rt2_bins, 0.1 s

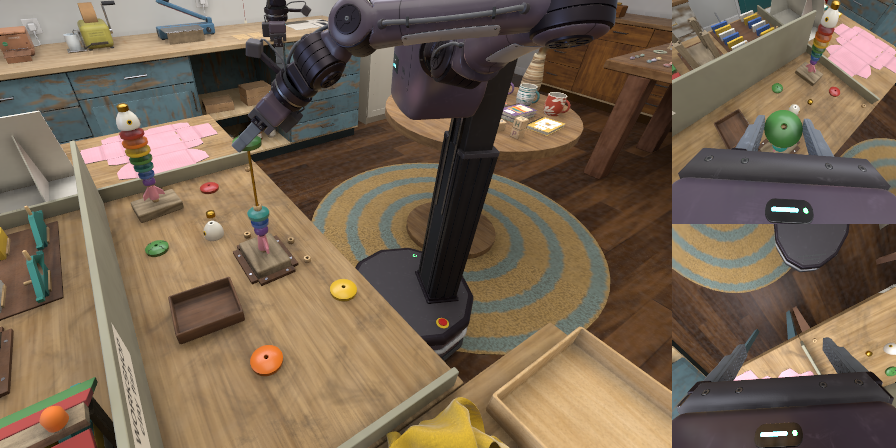R 460 -219 308, 1 -1 -100, -1 100 -1, 110. L 523 340 319, 67 -24 -70, -34 -94 0, 54. Camera 434 1018 626, -10 -78 -61, -99 12 0

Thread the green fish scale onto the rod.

0 128 128 128 128 128 128 0 128 128 124 128 128 128 144
